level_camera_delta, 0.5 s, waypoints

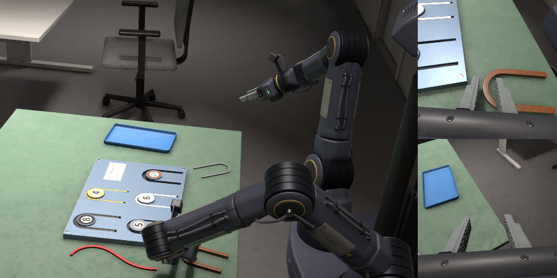R 196 823 1836, -73 58 37, 46 0 89, 50. L 18 961 1204, 25 64 73, 95 0 -32, 23. Camera 989, 4 48 88, 100 -8 0

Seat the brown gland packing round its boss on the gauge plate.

R500500500 L502512505
